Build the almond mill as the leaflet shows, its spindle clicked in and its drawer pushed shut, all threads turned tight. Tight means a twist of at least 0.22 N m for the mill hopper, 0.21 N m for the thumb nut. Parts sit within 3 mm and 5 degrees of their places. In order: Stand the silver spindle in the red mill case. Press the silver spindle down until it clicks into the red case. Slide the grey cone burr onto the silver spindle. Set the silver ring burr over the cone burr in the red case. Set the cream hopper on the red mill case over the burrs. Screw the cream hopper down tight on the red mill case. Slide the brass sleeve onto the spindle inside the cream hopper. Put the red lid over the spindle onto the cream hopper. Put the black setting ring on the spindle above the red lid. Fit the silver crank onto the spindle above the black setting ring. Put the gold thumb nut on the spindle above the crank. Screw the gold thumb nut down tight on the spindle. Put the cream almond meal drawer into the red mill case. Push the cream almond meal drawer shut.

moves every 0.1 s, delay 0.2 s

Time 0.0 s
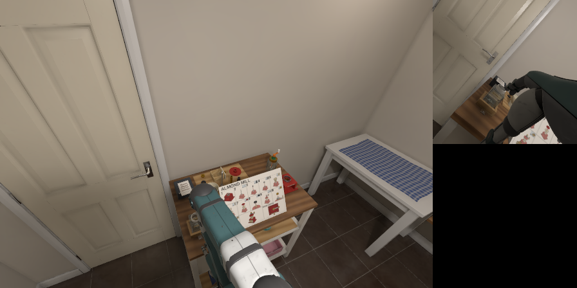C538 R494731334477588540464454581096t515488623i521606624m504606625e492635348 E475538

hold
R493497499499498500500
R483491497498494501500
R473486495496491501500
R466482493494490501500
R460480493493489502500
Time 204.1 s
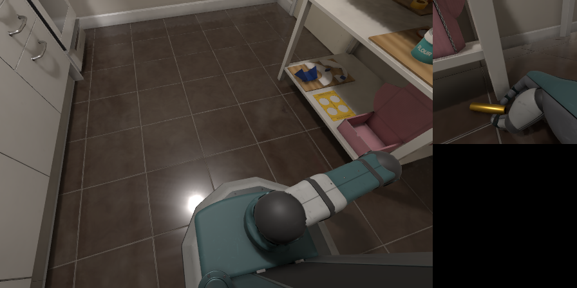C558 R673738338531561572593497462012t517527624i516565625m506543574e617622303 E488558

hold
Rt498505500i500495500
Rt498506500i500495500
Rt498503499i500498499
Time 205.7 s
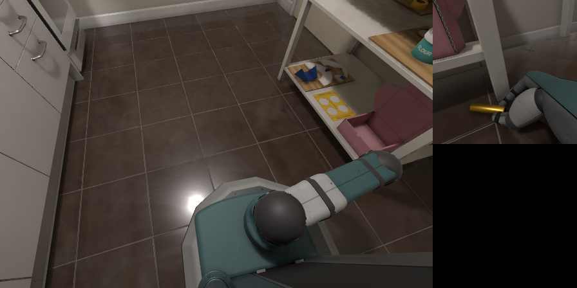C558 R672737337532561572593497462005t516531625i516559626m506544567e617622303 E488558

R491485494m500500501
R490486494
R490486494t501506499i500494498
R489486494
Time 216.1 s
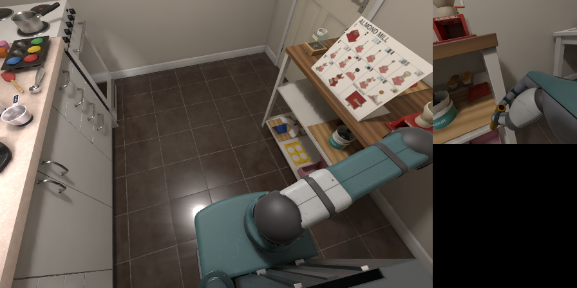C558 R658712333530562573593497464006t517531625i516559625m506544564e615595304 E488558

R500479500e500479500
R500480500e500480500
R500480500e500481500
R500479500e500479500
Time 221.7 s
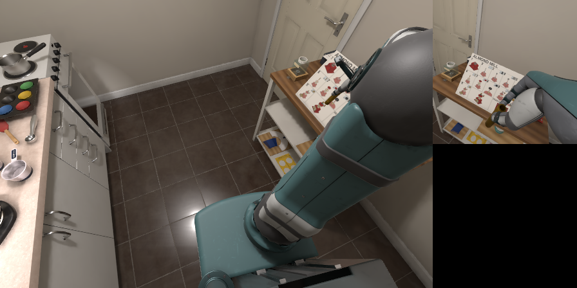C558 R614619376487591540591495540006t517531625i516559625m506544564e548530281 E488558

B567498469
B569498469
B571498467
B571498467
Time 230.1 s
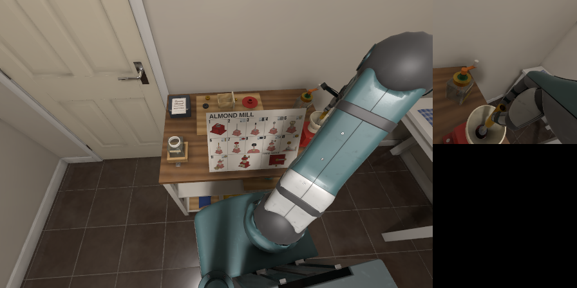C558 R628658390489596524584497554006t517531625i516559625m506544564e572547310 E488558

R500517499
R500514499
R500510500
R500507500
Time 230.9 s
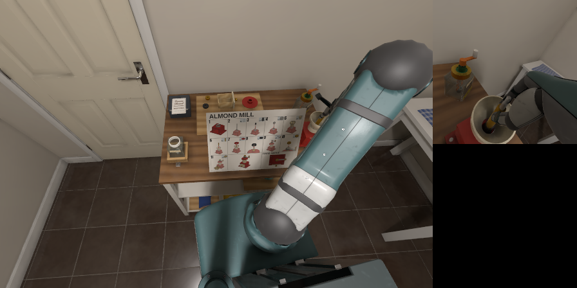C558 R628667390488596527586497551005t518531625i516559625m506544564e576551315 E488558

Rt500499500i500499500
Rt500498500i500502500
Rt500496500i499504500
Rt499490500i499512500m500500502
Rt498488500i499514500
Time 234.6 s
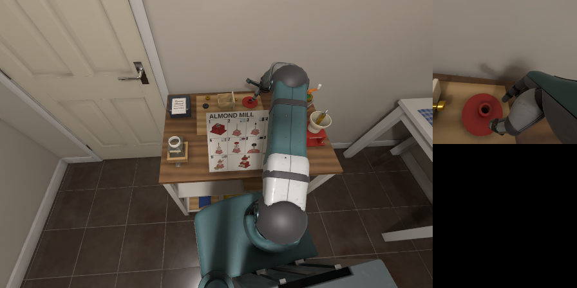C558 R558696449473596505549509587025t516519625i515575625m506543574e551590351 E488558

hold
hold
R498508501500500500500
R497517502
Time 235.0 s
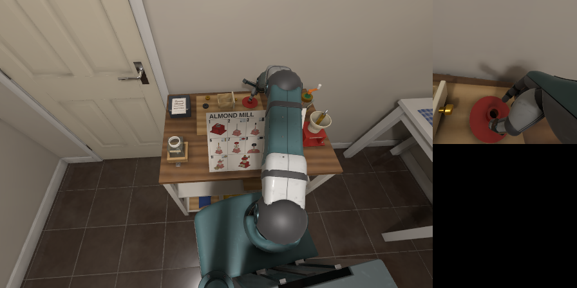C558 R556697451473596505548509587025t516519625i515574625m506543574e550592351 E488558

R498518501
R499514500
hold
R500502500
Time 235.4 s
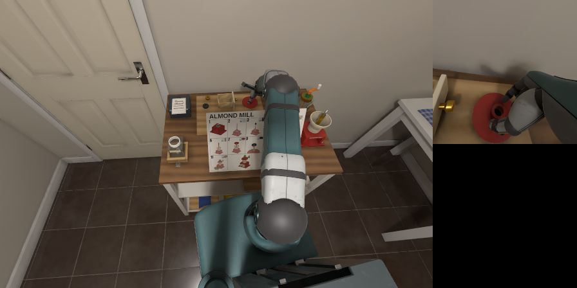C558 R555704451473596505548509587025t516519625i515574625m506543574e550598353 E488558

R500500500
hold
Rt499506500i500495500
hold
Rt499506500i500495500
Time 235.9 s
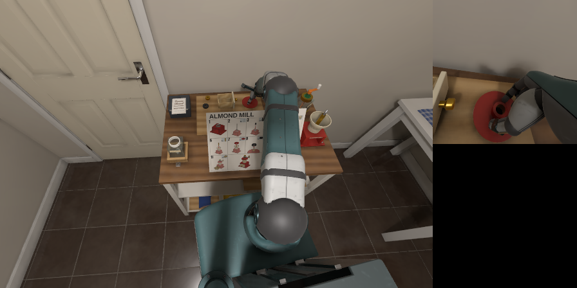C558 R555705451473596505548509587024t516520625i515574625m506543574e550598353 E488558

Rt500506500i500495500
Rt500506500i500495500
Rt500503500i500494500
Rt500504499i500496499
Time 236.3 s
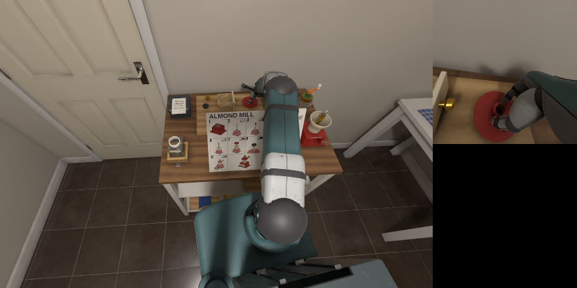C558 R555704451473596505548509587014t515526625i515569626m507543574e550598353 E488558

Rt501507498i501493498m500500497
Rt501508498
Rt501510498i501492498m500500497
R500498500m500500497
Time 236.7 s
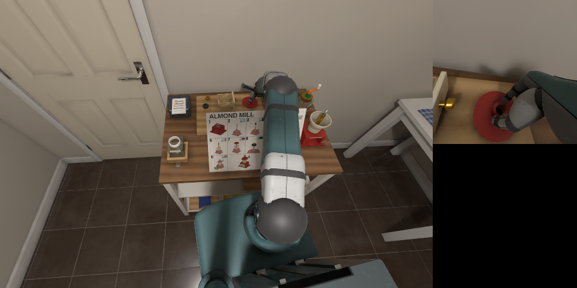C558 R555705451473596505548509587013t515527625i515567625m507543572e550598353 E488558

R501492499t500509498m500500497
R504484496
R510478492500501500500m500500497
R516474487500503500500
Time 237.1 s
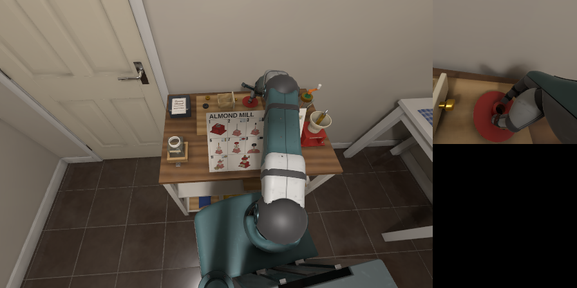C558 R555702451473596505548509587013t515528625i515567625m507543569e550597352 E488558

R522471482500504500500
R526469478500505500500m500501498
R529469475500505500500
R530469474499505500500
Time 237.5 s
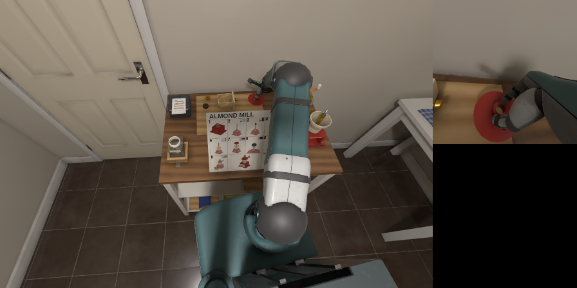C558 R565689443474596507553508584013t515528625i515567625m507544566e554580347 E488558

R531469474499506500500
R531470474499506500500
R531470474499506500500
R532469474500507500500
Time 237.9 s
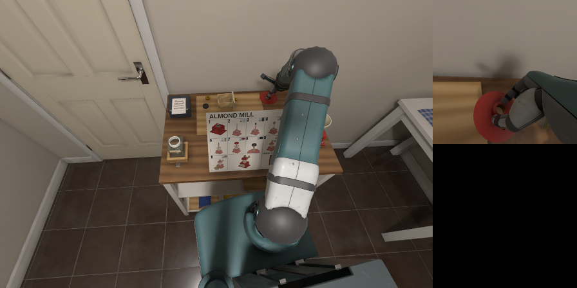C558 R577675432474596509560508580013t515528625i515567625m507544565e558566337 E488558

R532469474500507500500
R532470474499506500500
R532470474499506500500
R531470474500507500500
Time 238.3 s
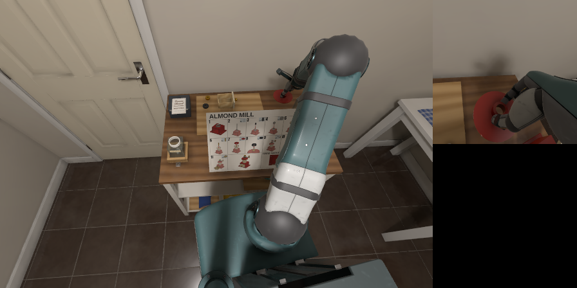C558 R589664422475596512567508574013t515528625i515567625m507544565e561557329 E488558

R532471473500507500500
R534473472499507500500
R535477471499508500500
R536482470500508500500
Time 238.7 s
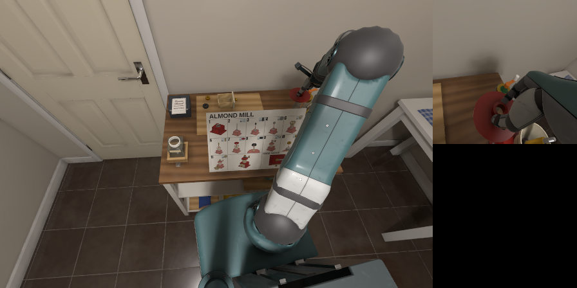C558 R605649409477596514575508565013t515528625i515567625m507544565e564547316 E488558

R535489471500508500500
R532496473499508500500
R529501476499507500500
R525506479500506500500
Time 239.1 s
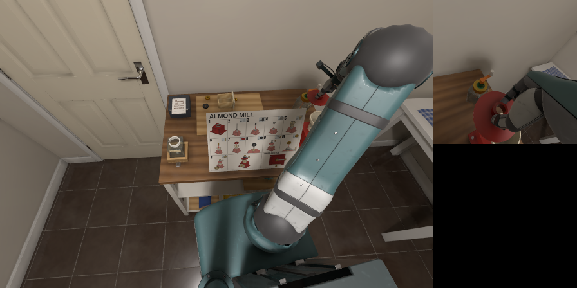C558 R619644397478596517583509555013t515528625i515567625m507544565e566543309 E488558

R518512485500504500500
R512515490500502500500
R506510495500501500500
hold
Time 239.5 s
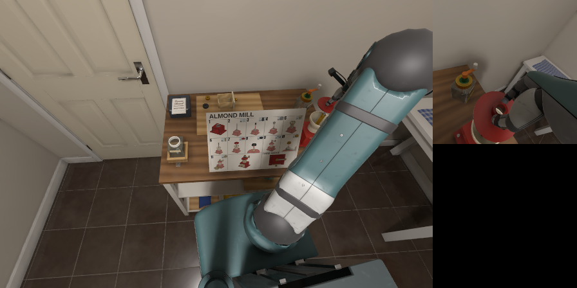C558 R627648391479596518586509550013t515528625i515567625m507544565e569544308 E488558

hold
hold
R500501499501501500500
R500502499
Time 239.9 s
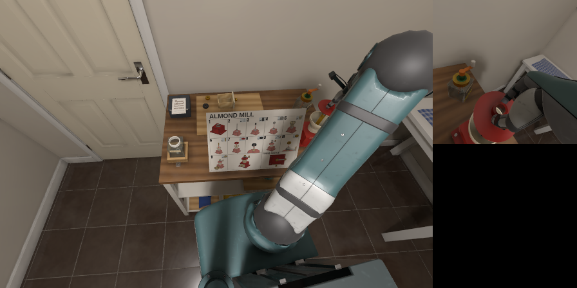C558 R628649390480596518587509549013t515528625i515567625m507544565e570544308 E488558

R500505499
R499508500
R499512500
R500515500
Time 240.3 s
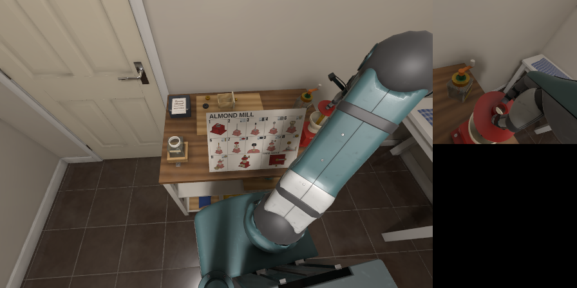C558 R628651390480596519587508548013t515528625i515567625m507544565e571545308 E488558

R500515500
R500513500
R500511500
R500509500
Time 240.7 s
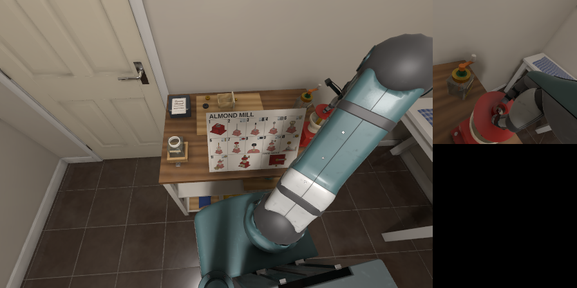C558 R627658390480596519587509549013t515528625i515567625m507544565e573547311 E488558

R500510500
R500512500
R500514500
R500515500
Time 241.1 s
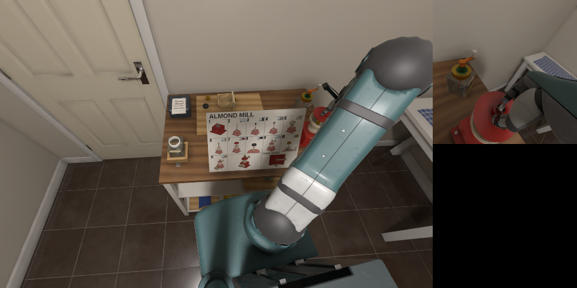C558 R627663390480596519587509549013t515528625i515567625m507544565e574550313 E488558

R500513500
R500509500
R500505499
hold
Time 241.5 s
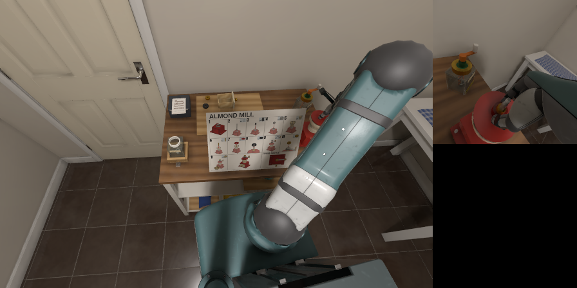C558 R627668390480596519587509549013t515528625i515567625m507544565e576552315 E488558

hold
R500500500
Rt499508498m500500499
Rt499503499i501498500m499500500
Rt499490502i500513503m500500502
Rt500474501i499526501
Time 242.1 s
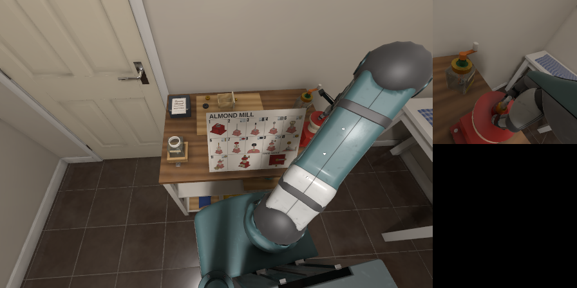C558 R627669390480596519587508548014t515527625i515568625m507544565e577552315 E488558

Rt500466499i500535497m500499507
Rt502472498i501525497m500500506
Rt501483497i501514497m500500506
Rt501491498i501505499m500500504
